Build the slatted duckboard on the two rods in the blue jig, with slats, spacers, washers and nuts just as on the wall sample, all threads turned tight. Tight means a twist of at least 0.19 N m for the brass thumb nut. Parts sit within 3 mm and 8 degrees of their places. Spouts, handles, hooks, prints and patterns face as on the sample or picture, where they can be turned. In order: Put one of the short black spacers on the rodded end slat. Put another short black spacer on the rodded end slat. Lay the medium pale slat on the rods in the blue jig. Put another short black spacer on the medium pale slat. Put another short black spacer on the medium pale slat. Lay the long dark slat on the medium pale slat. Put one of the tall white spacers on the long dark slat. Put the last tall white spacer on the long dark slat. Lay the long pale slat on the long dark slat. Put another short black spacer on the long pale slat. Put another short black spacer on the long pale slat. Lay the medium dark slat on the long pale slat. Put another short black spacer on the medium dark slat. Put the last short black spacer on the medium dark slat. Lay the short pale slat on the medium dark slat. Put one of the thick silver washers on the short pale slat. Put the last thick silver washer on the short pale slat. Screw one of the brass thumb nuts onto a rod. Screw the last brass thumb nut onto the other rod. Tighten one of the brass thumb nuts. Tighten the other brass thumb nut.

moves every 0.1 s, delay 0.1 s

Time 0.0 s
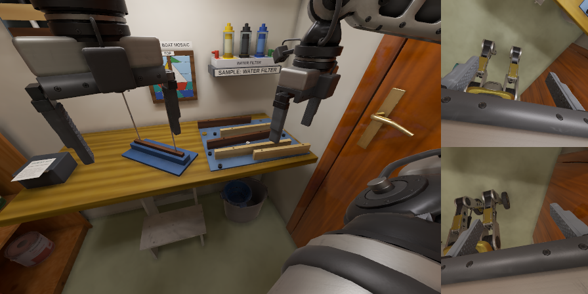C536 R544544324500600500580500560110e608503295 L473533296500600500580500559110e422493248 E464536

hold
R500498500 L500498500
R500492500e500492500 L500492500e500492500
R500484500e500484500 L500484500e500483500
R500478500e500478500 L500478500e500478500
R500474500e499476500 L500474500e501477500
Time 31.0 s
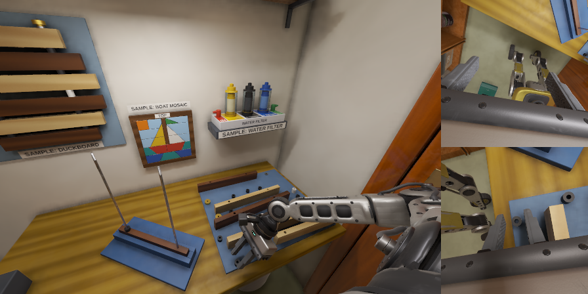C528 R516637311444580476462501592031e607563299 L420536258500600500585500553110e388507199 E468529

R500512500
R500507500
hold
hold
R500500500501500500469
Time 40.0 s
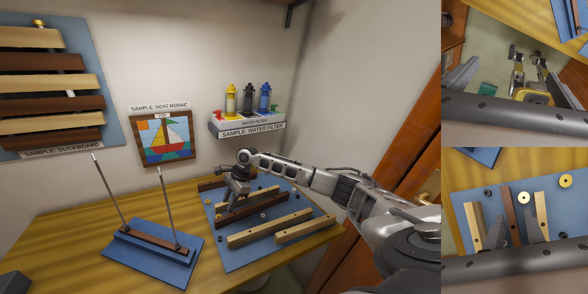C528 R515619356473596487460501592031e585566317 L420536258500600500585500553110e388507199 E468529

R541494537505502490500
R542493537504502489500
R542493537504502489500
R541494537505502489500
R539498535505502490500
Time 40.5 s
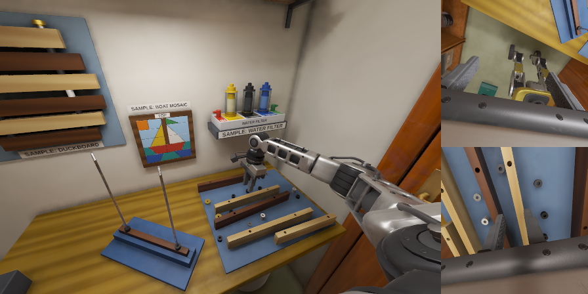C528 R537616376492600496464501593031e584561320 L420536258500600500585500553110e388507199 E468529

R529513526504501492500
R517527516502500495500
R507530508501500498500
R502523503
R500512500
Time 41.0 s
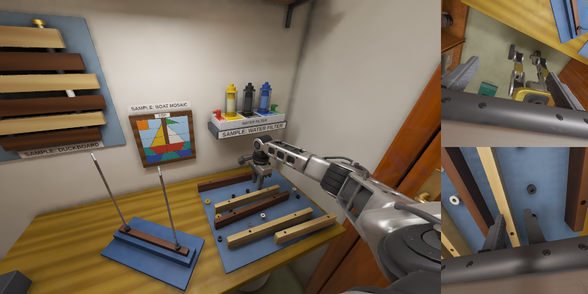C528 R546627384500600499465501594031e580564321 L420536258500600500585500553110e388507199 E468529

hold
hold
R497496498
R493491495
R485484488e506493500
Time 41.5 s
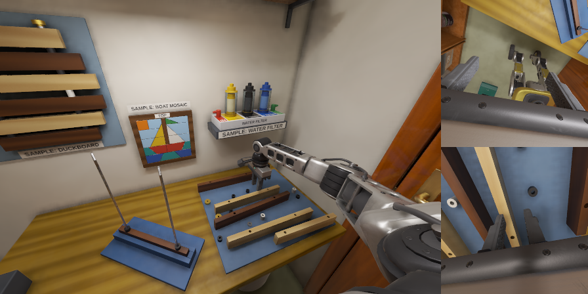C528 R545626383500600500465500594031e581563321 L419536258500600500585500553110e388507199 E468529

R477479482500499500500
R473480479
R475487481500499500500
R483506487
R492523494
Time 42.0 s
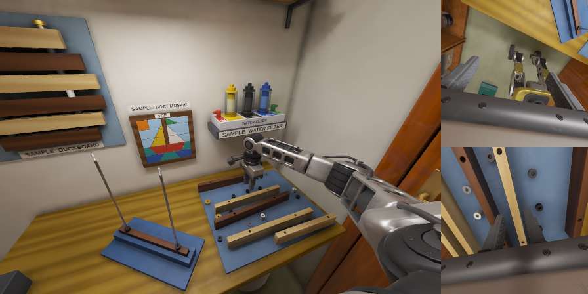C528 R533620374500600500463500593031e582562321 L420536258500600500585500553110e388508199 E468529

R497526498
R499518499
R500509500
hold
hold
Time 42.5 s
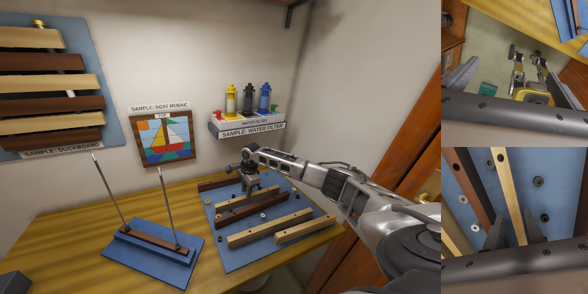C528 R532628373500600500463500593031e580565320 L420536258500600500585500553110e388508199 E468529

hold
R500506500
R501514500
R500522500
R500525500
R500521500
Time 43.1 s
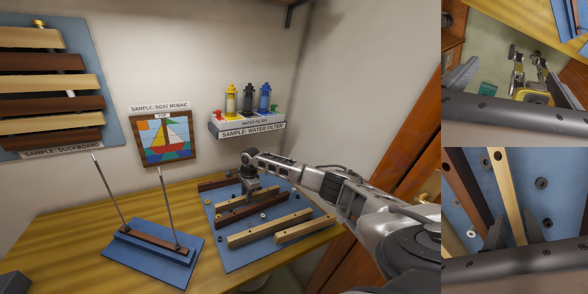C528 R532636373500600500463500593031e579568319 L420536258500600500585500553110e388508199 E468529

R500513500
hold
R500501500
R501500500500500499469
hold
